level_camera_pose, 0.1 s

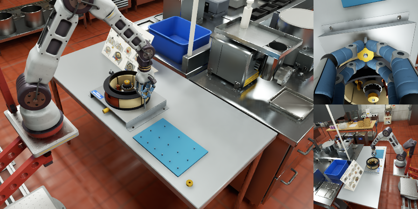R -36 865 1099, 0 100 1, -81 0 -59, 1, tips 18 -9 146, 18 8 146, -18 9 146, -18 -9 146. Base. Camera 1012, 2 65 76, 100 -3 0
R491716525500600501419500441001t500500500i500500500m500500500r500500500 B500500500

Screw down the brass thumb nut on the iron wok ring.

R491716525500600501419500441006t500497500i500504500m500504500r500496500
